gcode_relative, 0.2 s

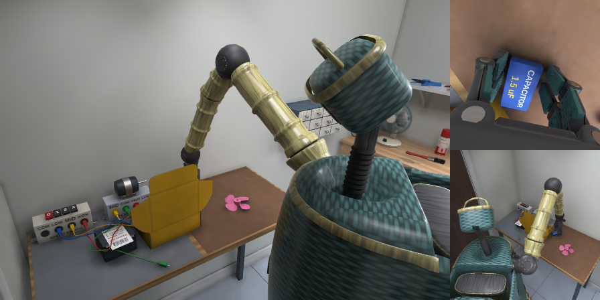R 657 -486 22, 0 0 -100, -95 -32 0, 60. Base. Camera 142 582 820, 29 -86 -42, -94 -33 3

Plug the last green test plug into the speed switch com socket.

G91 G1 X-0.2 Y0.3 Z-0.2 A0.1 B0.1 C0.0 S43.0
